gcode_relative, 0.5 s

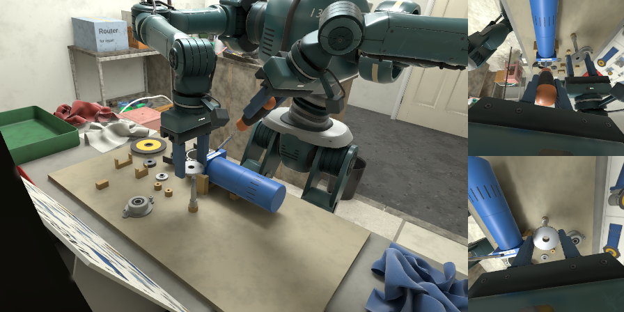R 489 17 118, 0 0 -100, 100 1 0, 49. L 385 90 229, 0 -62 -79, 97 -20 16, 29. Base. Camera 875 406 438, -71 -52 -47, -62 78 7

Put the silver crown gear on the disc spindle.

T1 G91 G1 X0.0 Y7.0 Z-10.3 A0.0 B0.0 C0.0 S39.0
T2 G91 G1 X0.0 Y0.0 Z0.0 A0.0 B0.0 C0.0 S0.0
